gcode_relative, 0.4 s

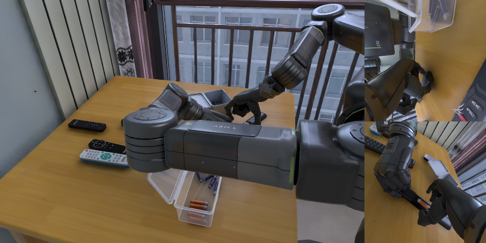R 420 -69 38, 1 12 -99, 100 7 2, 34, tips 15 13 113, 15 82 114, 6 43 75, -10 40 66, -21 39 59. L 429 5 13, -5 -65 -76, 100 -8 0, 17, tips 12 -25 124, 14 -69 125, 7 -45 62, -10 -43 55, -22 -42 51. Base. Camera 54 589 573, 56 -59 -58, -75 -66 -5

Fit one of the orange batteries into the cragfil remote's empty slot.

T1 G91 G1 X-1.2 Y-2.1 Z2.6 A-1.8 B2.7 C15.5 S41.0
T1 M100 (thumb) 0.4 -0.6 1.4
T2 G91 G1 X0.0 Y0.0 Z0.0 A0.0 B0.0 C0.0 S2.3
